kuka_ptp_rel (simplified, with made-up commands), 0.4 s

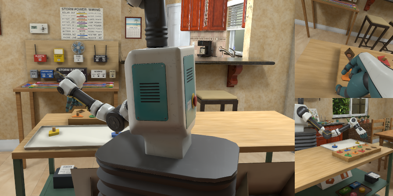R joints 45 15 77 -18 -87 77, 631 -437 90, 37 6 -93, 16 -99 0, 16, tips 15 25 124, 16 68 125, 6 43 74, -10 40 66, -21 39 60. Torso joints 283. Base. Camera -231 794 461, 32 -92 -21, -94 -33 2

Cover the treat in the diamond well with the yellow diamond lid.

PTP_REL {A1 1.61, A2 -16.25, A3 -4.01, A4 -22.72, A5 -10.14, A6 17.74}
